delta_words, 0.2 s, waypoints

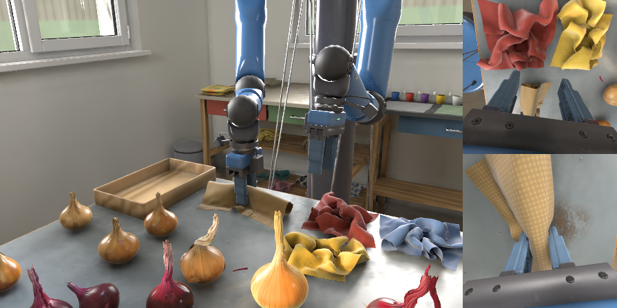R 23 423 942, 1 100 0, 58 -1 82, 28. L 189 309 839, -11 98 -14, -59 -18 -79, 60. Base. Camera 452, -1 31 95, 100 3 0

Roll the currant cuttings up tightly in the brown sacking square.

R right 1 up 6 away 2 close 3 L right 0 B500500500
